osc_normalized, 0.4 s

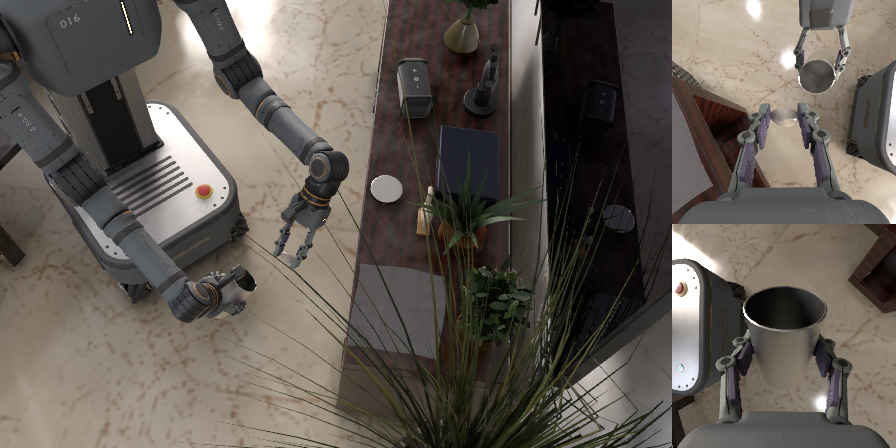R 483 -9 364, -22 47 -85, 97 2 -23, 68. L 532 125 481, 17 -59 -79, -97 -25 -2, 36. Camera 1077 -235 1810, -36 32 -88, 61 79 4

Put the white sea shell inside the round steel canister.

[0.002, -0.001, -0.001, -0.006, 0.006, -0.002, -0.04, -0.116, -0.190, -0.040, -0.002, 0.028, -0.441, 0.49]
